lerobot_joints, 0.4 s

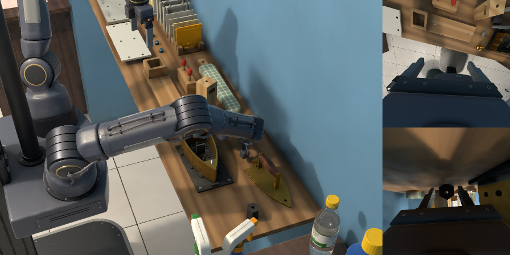R joints 11 68 12 66 25 61 62, 571 -35 839, -13 81 -57, -99 -16 0, 58. L joints -21 9 -6 97 -19 80 25, 400 200 1103, 0 0 -100, 11 -99 0, 110. Torso joints 508. Base. Camera -12 -1250 2018, 28 70 -66, 93 -38 -1
{"right_j1.pos": 11.1, "right_j2.pos": 67.8, "right_j3.pos": 12.1, "right_j4.pos": 65.8, "right_j5.pos": 25.5, "right_j6.pos": 61.5, "right_j7.pos": 61.8, "right_grip.pos": 52, "left_j1.pos": -20.6, "left_j2.pos": 8.5, "left_j3.pos": -5.9, "left_j4.pos": 96.9, "left_j5.pos": -18.7, "left_j6.pos": 80.4, "left_j7.pos": 25.4, "left_grip.pos": 100, "t1.pos": 508.4, "forward.pos": 0.0, "left.pos": 0.0, "turn_left.pos": 0.0}

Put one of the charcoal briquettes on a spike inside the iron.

{"right_j1.pos": 11.0, "right_j2.pos": 67.8, "right_j3.pos": 12.1, "right_j4.pos": 65.7, "right_j5.pos": 25.5, "right_j6.pos": 61.5, "right_j7.pos": 61.9, "right_grip.pos": 17, "left_j1.pos": -20.6, "left_j2.pos": 8.6, "left_j3.pos": -5.9, "left_j4.pos": 96.9, "left_j5.pos": -18.7, "left_j6.pos": 80.4, "left_j7.pos": 25.4, "left_grip.pos": 100, "t1.pos": 508.4, "forward.pos": -0.2, "left.pos": -0.2, "turn_left.pos": 0.0}
